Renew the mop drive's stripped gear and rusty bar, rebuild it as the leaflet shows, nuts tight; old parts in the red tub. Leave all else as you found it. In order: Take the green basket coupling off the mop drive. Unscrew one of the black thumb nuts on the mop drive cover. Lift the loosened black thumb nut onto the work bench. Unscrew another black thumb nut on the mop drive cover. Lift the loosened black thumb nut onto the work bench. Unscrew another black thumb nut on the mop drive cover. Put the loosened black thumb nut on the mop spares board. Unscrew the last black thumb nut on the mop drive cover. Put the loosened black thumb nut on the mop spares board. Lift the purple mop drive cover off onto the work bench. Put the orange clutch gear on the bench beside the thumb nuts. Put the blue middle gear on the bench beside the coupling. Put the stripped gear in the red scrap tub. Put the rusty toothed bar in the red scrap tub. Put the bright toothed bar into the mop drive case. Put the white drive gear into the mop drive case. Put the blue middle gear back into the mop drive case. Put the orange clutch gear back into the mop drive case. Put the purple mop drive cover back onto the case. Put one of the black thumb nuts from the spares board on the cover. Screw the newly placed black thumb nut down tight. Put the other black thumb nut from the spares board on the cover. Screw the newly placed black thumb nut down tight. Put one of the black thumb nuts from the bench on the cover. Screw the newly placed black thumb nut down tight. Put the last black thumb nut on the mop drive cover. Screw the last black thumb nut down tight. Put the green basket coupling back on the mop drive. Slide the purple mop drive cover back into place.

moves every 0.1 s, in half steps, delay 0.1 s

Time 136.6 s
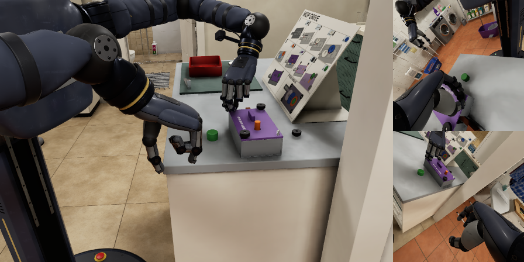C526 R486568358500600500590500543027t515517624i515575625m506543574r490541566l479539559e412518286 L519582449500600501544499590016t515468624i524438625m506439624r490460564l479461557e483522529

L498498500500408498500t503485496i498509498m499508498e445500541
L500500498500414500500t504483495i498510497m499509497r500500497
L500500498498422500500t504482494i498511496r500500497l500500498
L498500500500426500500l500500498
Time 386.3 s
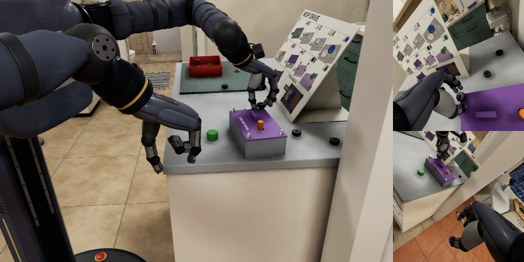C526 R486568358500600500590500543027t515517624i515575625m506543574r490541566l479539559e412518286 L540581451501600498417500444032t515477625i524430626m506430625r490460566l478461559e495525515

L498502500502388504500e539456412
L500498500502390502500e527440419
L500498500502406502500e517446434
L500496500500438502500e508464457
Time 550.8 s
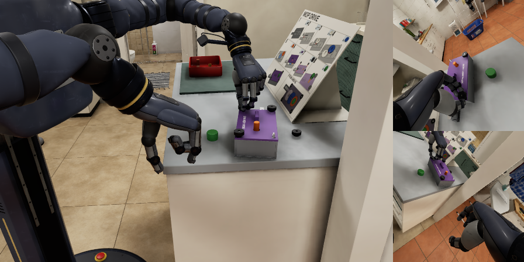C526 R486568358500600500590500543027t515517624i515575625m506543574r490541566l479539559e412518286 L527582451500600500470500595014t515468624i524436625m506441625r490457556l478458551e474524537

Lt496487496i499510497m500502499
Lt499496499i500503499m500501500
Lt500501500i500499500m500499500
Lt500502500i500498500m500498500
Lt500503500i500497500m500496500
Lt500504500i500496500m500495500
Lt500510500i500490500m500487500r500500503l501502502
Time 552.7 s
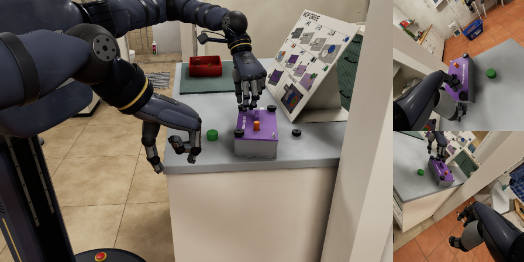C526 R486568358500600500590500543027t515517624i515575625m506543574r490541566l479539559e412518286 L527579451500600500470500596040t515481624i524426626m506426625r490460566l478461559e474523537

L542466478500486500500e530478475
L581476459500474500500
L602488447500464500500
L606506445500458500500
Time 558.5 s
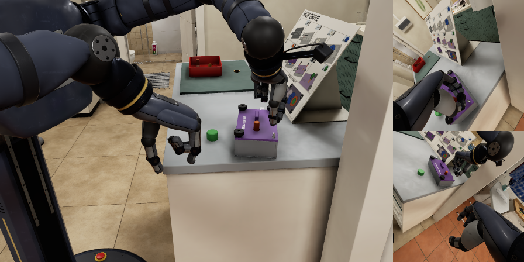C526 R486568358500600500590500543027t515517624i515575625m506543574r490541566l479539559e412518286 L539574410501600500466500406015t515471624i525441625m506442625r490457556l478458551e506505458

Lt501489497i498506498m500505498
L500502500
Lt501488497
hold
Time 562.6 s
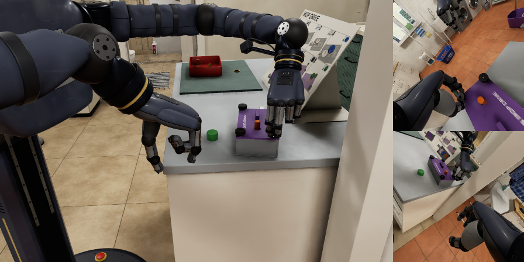C526 R486568358500600500590500543027t515517624i515575625m506543574r490541566l479539559e412517286 L540581410501600500540500592015t515471624i524441625m506442625r490457556l478458551e505530495

L500500498500526502500
hold
Lt500484495i498509497m500507497
Lt500490497i498506498m500504498
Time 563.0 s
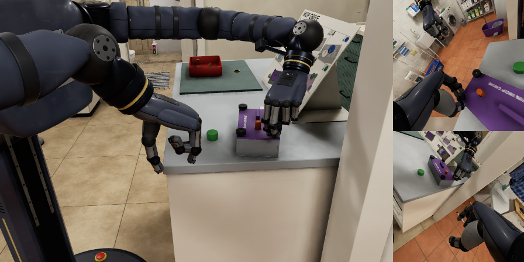C526 R486568358500600500590500543027t515517624i515575625m506543574r490541566l479539559e412517286 L540581409500600500558500581015t514471624i524441625m506441625r490457556l478458551e507532487

Lt500496499i499502499m500502499
Lt500501500i500499500m500499500
L500500500500496500500t500501500i501498500m500498500
L500500500500490500500t500502500i500497500m500497500
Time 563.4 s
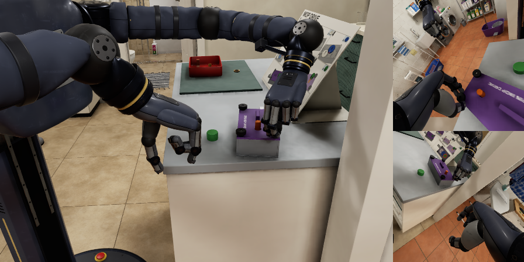C526 R486568358500600500590500543027t515517624i515575625m506543574r490541566l479539559e412517286 L540581409500600500557500582019t514473624i524439625m506440625r490457556l478458551e507532487

L500500500500454500500t500503500i500496500m500496500e491490541
L500500502500416500500t500507500i500491500m500490500r500502503l500500502
L498498504500408500500t501506500i500493500m500492500r500502506l501502505e478470572
L498498502498416500500t501502500r500501505l501504505
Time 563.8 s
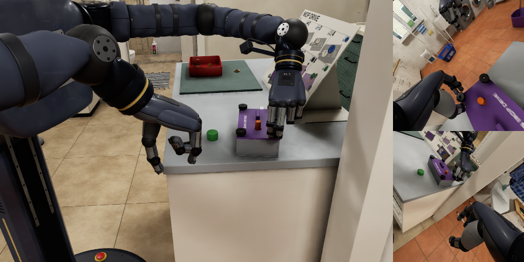C526 R486568358500600500590500543027t515517624i515575625m506543574r490541566l479539559e412518286 L540582410500600501518499598030t514477624i525433625m506433625r490458557l478458552e505530496

L498498500498422498500t500498500i499498500r500500503l501502505
L498500498500426498500r500500502l500500503
L500500498500430500500t500498500r500500502l500500503e495464508
L500500500498430500500r500500502e498458498
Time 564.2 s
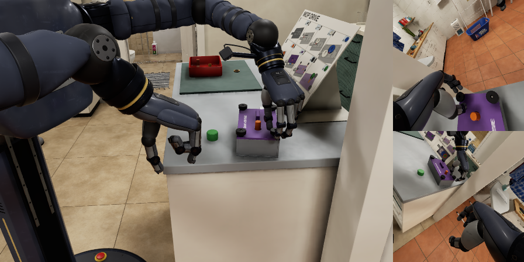C526 R486568358500600500590500543027t515517624i515575625m506543574r490541566l479539559e412518286 L540582410500600501455499589032t515477624i524430625m506430625r490459563l478460558e501521505

L498498500498426500500r500500502
L498498500500424500500r500500502
L502498500500418500500
L502500500500406500500
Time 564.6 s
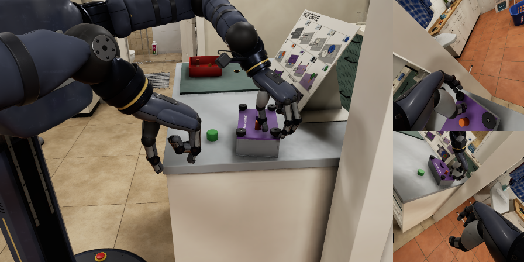C526 R486568358500600500590500543027t515517624i515575625m506543574r490541566l479539559e412518286 L540581410500600500414500550032t515477624i524430625m506430625r490459565l478461559e502517501

L502500498500396500500r500501501e526492424
L500500498502392500500
L500500498502390500500e522500400
L500502498502390502500
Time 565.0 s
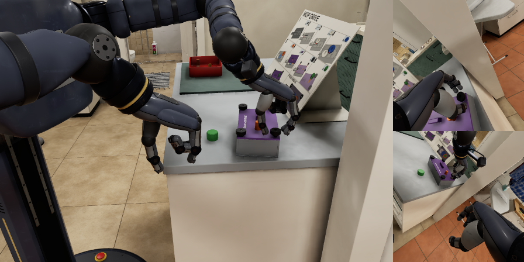C526 R486568358500600500590500543027t515517624i515575625m506543574r490541566l479539559e412518286 L540581410501600499404500473032t515477624i524430625m506430625r490460566l479461559e507517482

L500500500502390502500e510514403
L498502502502392502500e500488408
L498502500500402502500e493464414
L498498498500432502500e491468441
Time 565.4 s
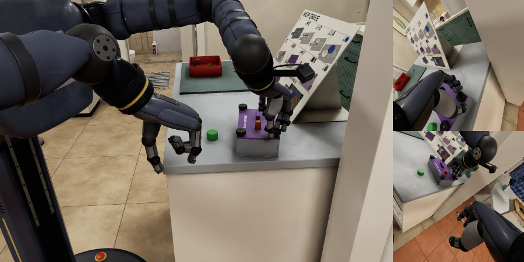C526 R486568358500600500590500543027t515517624i515575625m506543574r490541566l479539559e412518286 L540582410501600500445500416032t515477624i524430625m506430625r490460566l479461559e508517467

L498496498502464502500e493480464
hold
L500500502500496500500
hold
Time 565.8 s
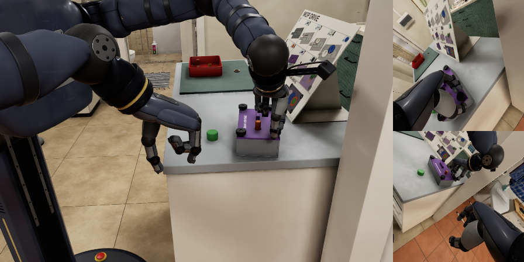C526 R486568358500600500590500543027t515517624i515575625m506543574r490541566l479539559e412517286 L540581410500600500467500406032t515477624i524430625m506430625r490460566l479461559e507512458

hold
L500500500500502500500t500495500i500505500m500504500
L500500500
L500500500500502500500m500504500
Lt500496500i500505500m500504500
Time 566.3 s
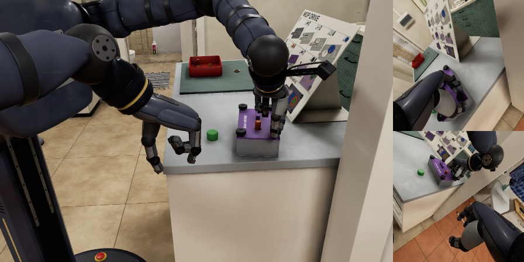C526 R486568358500600500590500543027t515517624i515575625m506543574r490541566l479539559e412518286 L540581410500600500467500406024t515473624i524434625m506433625r490460566l479461559e507512458

L500500500500502500500t500496500i500505500m500504500
Lt500501500i500505500m500504500
L500500500500502500500m500505500
L500500500500510500500t500496499i500502499m500501499
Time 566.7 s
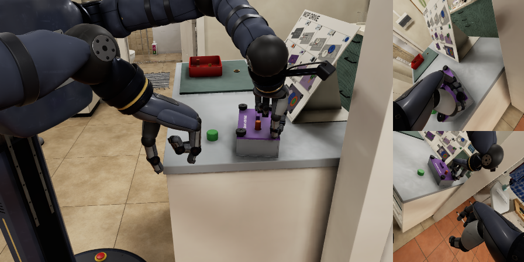C526 R486568358500600500590500543027t515517624i515575625m506543574r490541566l479539559e412518286 L540581410500600500466500406019t515472625i524438626m506437625r490460566l479461559e507512458

L500500500500548500500t501487497i499505498m500504498r500499498l500500499
L500500500500590500500t502481494i499508497m500506496r500500497l501500497e499472560
L500498502500608500500t501486496i499507498m500506498
L500498504500610500500t501485496i499508498m500506498r500500497l501499497e493480589
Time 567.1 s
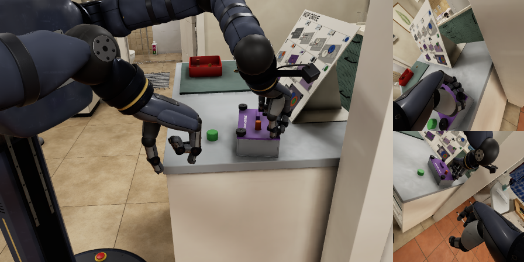C526 R486568358500600500590500543027t515517624i515575625m506543574r490541566l479539559e412518286 L540582410500600500427500432016t515469624i524438625m506438624r490460564l479461558e507508470

L500500504500610500500t501483495i498510497m499507497r500500497l501499497
L500500502498610500500t501481494m499508497e484496600
L500500502498610502500i498511496r500500497l500500498
L500500502500608500500m500507497l500500498e477508588
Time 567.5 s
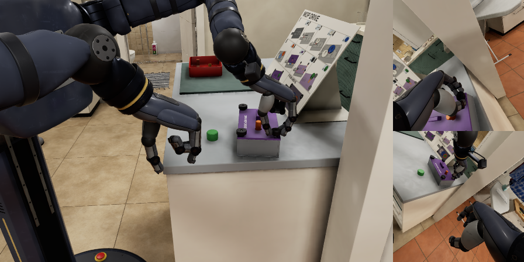C526 R486568358500600500590500543027t515517624i515575625m506543574r490541566l479539559e412518286 L540582410500600500400500509015t516469624i524438625m506439624r490460561l479460554e504507491

L502500504498592500500t500482494r500499497l500500498e479498560
L502498504498574500500
L502500502500566500500l500499498
L504500502500562500500r499499499
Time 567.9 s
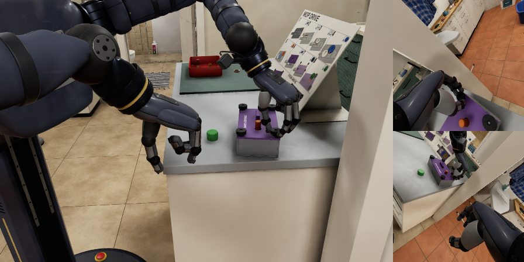C526 R486568358500600500590500543027t515517624i515575625m506543574r490541566l479539559e412518286 L540582410500600501428500569015t516469624i524438625m506439624r490459558l479460552e500507501

L504498502498560500500
L504498502498560502500e505556514
L504498500498560502500r500499499l500499500e509580509
L504498500500568500500e512588495
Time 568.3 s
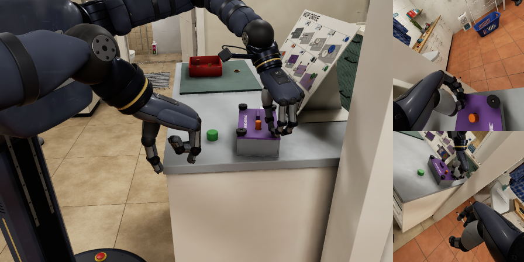C526 R486568358500600500590500543027t515517624i515575625m506543574r490541566l479539559e412518286 L541582410500600500467500594015t516469624i524438625m506439624r490458557l478459551e501518503

Re500498500 L502498502500578500500e514588477
L500500502500586500500
L502500500500598500500
L502500498500594500500
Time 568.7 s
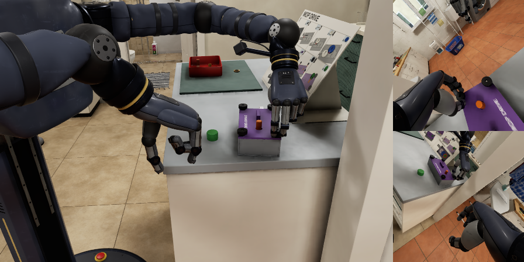C526 R486568358500600500590500543027t515517624i515575625m506543574r490541566l479539559e412517286 L541582411500600500527499596015t515469624i524438625m506439624r490458556l478458551e505531494

L500498498498554500500
L500498498500518500500
Lt499485495i498509497m500504498r500499499
Lt499487496i498508497m500503499
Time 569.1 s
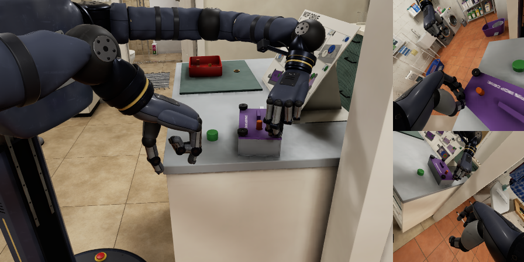C526 R486568358500600500590500543027t515517624i515575625m506543574r490541566l479539559e412517286 L541582410500600499558501581015t515469624i524438625m506439624r490458556l478458551e507533487

Lt499492498i499505499m500502500
L500498500500498500500t501498500i500502500m500501500r500501500
Lt501501500i501499500m500500499
L500500500500496500500t501502500i500498500m500499499
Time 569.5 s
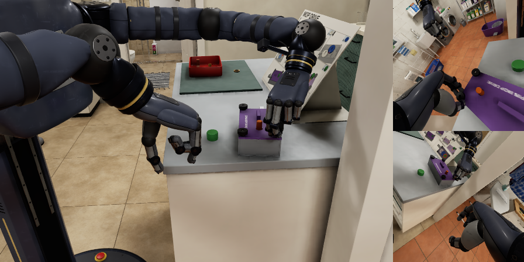C526 R486568358500600500590500543027t515517624i515575625m506543574r490541566l479539559e412517286 L541581410500600500558500581017t515470624i524437626m506438625r490457556l478458551e507532487

L500500500500480500500t500503499i500497499m500497499
L500500502502442500500t500505500i500494500m500495500r500500501l500500501
L498500504502410500500t500506500i500494500m500494501r500502503l501502503
L498498502498408498500t500504500m500495501r500501506l501503504e478470570
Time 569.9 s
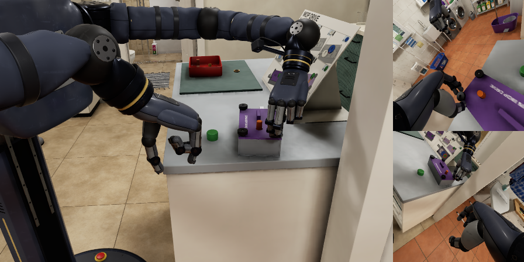C526 R486568358500600500590500543027t515517624i515575625m506543574r490541566l479539559e412517286 L542582410500600501531499595026t515474624i524433625m506434624r490458557l478458552e504532497

L498498500498416498500r500501504l500501504
L498500500498422500500r500500503l500501503
L498500498498428500500r500500502
L498498498500430500500r500500502l500500502e495462508
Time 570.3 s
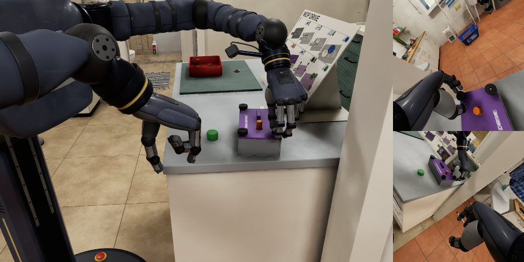C526 R486568358500600500590500543027t515517624i515575625m506543574r490541566l479539559e412518286 L541582411500600500469500595032t515477624i524430625m506430625r490460562l478461556e501525505

L498498500500430500500r500500502l501500502
L500500500500426500500r500500502
L500500498500420500500r500500502l501500502
L502498498500416500500r500500502e517490460
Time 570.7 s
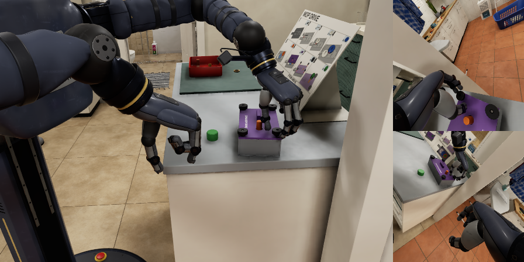C526 R486568358500600500590500543027t515517624i515575625m506543574r490541566l479539559e412518286 L541582411500600500423500564032t515477624i524430625m506430625r490460564l479461558e502520503

L502500498500404500500l500500501
L500500498500392500500
L500500498500386500500e526500403
L500500498502384500500
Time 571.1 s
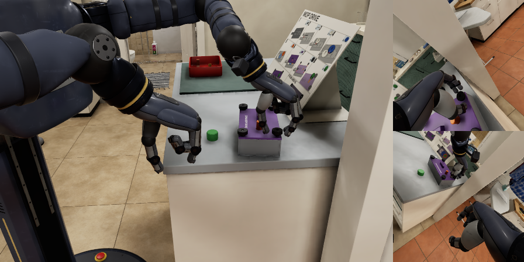C526 R486568358500600500590500543027t515517624i515575625m506543574r490541566l479539559e412517286 L541581410500600499400500505032t515477624i524430625m506430625r490460566l479461559e506520492

L500502498502384502500e515506390
L498502498502394502500e505482397
L498500500502426502500e498466428
L498498500502460502500e496476458
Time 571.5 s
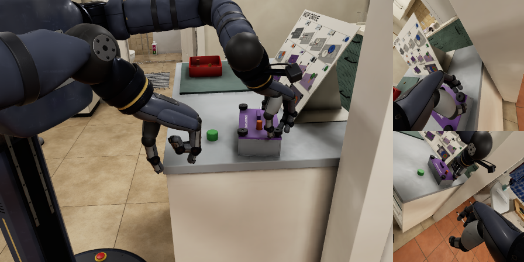C526 R486568358500600500590500543027t515517624i515575625m506543574r490541566l479539559e412517286 L541582410501600499435500424032t515477624i524430625m506430625r490460566l479461559e508517467

hold
L500500502500496500500
L500500502
hold
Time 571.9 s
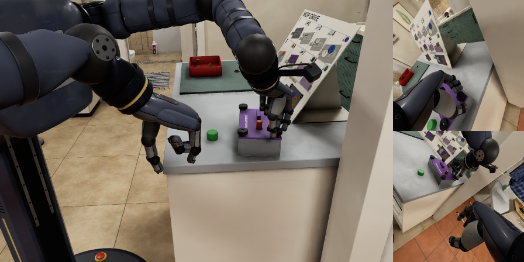C526 R486568358500600500590500543027t515517624i515575625m506543574r490541566l479539559e412517286 L541582410500600500444500417032t515477624i524430625m506430625r490460566l479461560e508516465

Lt500496500i500505500m500505500
L500500498
L500500498500502500500i500505500m500505500
L500500500t500497500i500506500m500505500
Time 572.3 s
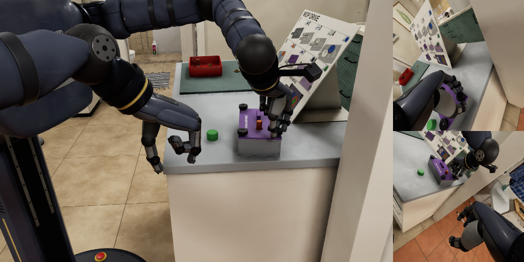C526 R486568358500600500590500543027t515517624i515575625m506543574r490541566l479539559e412517286 L541581410500600500444500417024t515474624i524435625m506435625r490460566l479461559e508516465

L500500500500502500500t500497500i500505500m500505500
Lt499497500i500506500m500505500
L500500500500502500500t499497501i499501500m501500500
Lt500499500i499502499m500501499
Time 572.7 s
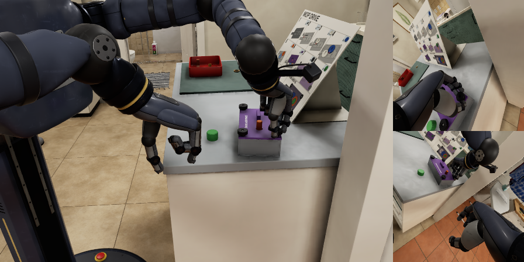C526 R486568358500600500590500543027t515517624i515575625m506543574r490541566l479539559e412517286 L541581410500600500443500418019t515472624i524439626m506438626r490460566l479461559e508516465

L498500500500512500500t501491498i499505498m500505498r500500499l500500499
L500500500500552500500t502484495i499509497m499509497r500500497l500500497e499486536
L500500500500592500500t502481494i498512497m500510496l501500497
L500500502500608500500t501482494i498511496r500500497e491482589
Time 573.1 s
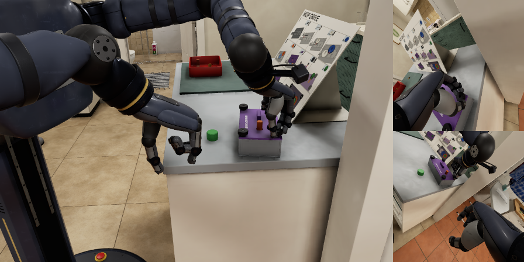C526 R486568358500600500590500543027t515517624i515575625m506543574r490541566l479539559e412517286 L541582410500600500416500445015t516470624i524439626m506440625r490460563l479461557e508513474

L500500504500610502500t500481494i498512496m500509496r500500497l501499498
L500500502500610502500l501500498e480496600
L500500502498608500500r500500497l500500498
L500500504498600500500r500500497l500500498e476504576
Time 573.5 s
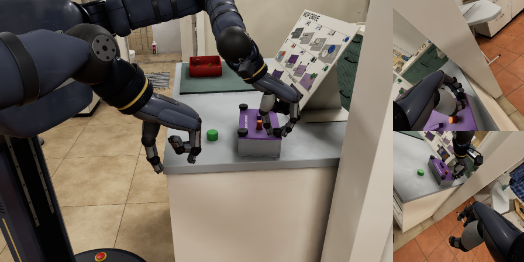C526 R486568358500600500590500543027t515517624i515575625m506543574r490541566l479539559e412517286 L541582410500600501403499526015t517470624i525440625m506441625r490460560l479461555e504512494

L500500504498590500500e478492554
L502500504498580500500r500499497l500499498
L504500502498570500500
L504500502498564500500
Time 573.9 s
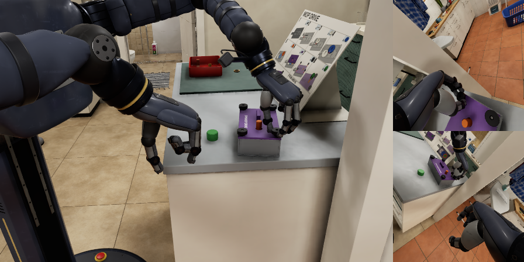C526 R486568358500600500590500543027t515517624i515575625m506543574r490541566l479539559e412517286 L541582410500600500437500578015t517470624i525440625m506441625r490459557l479460552e501512503

L504498502500562500500t498481494m500508497r499499499l500499499
L504500502500564500500e506550501
L504500502500568502500e508574497
Re500502500 L502498502498570502500t499481493r500498499l500499499e510580481
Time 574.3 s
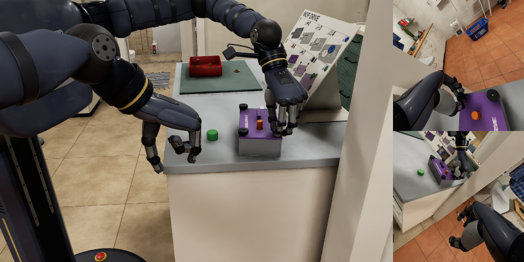C526 R486568358500600500590500543027t515517624i515575625m506543574r490541566l479539559e412517286 L542582411501600501475500597015t516470624i525440625m506440625r490458556l478459551e501518504

L502500500500584502500e515576459
L502500502500600500500
L502500500500610500500
L502500498500610500500
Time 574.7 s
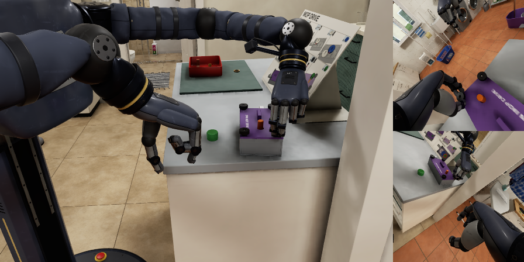C526 R486568358500600500590500543027t515517624i515575625m506543574r490541566l479539559e412518286 L543582411501600500551500586015t516470624i525440625m506440625r490457556l478458551e506534489

L500500498500574500500
L500498498502528500500
L500498500502506500500
hold
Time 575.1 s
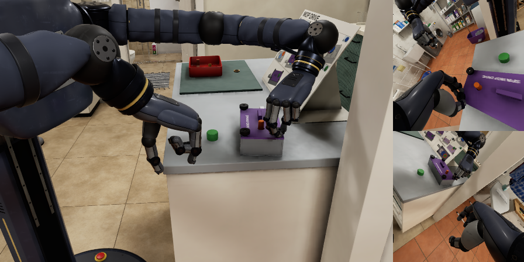C526 R486568358500600500590500543027t515517624i515575625m506543574r490541566l479539559e412518286 L543582411500600499576500565015t516470624i525440625m506440625r490457556l478458551e508534479

hold
Lt499484495i498509497m500507497
L498500500502498500500t499493498i499504499m500503499
L500500500502496500500t500501500i500499500m500499500
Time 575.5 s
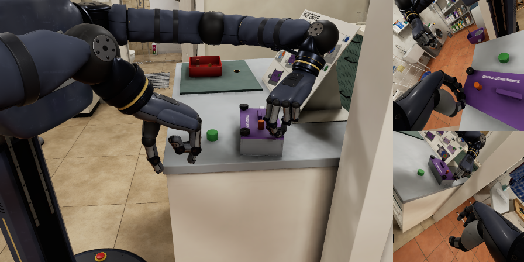C526 R486568358500600500590500543027t515517624i515575625m506543574r490541566l479539559e412518286 L543582411500600500576500565015t516470624i525440625m506440625r490457556l478458551e508534478

L500500502500488500500t500501500i500498500m500498500
L500500502500450500500t500502500i500497500m500497500e491500557
L500500502500412500500t500503500i500496500m500496500
L498500504500398500500t500507500i500492500m500491500r500502504l500502503e473490605
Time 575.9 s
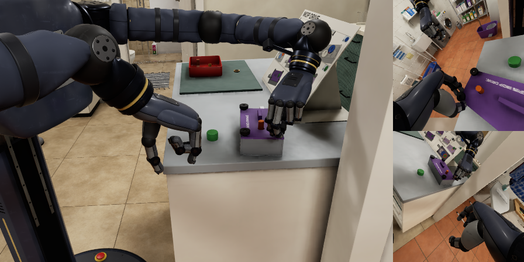C526 R486568358500600500590500543027t515517624i515575625m506543574r490541566l479539559e412517286 L543582411500600501548499588022t516473624i525436626m506437626r490457556l478458551e506534489

L496498502498398498500t499505500i499493500r500501503l500501503
L498498498498406498500t499502500r500502507l501502506
L498498498498418500500r500500504l501500504
L498498498498424500500r500500504l500500503e487472531
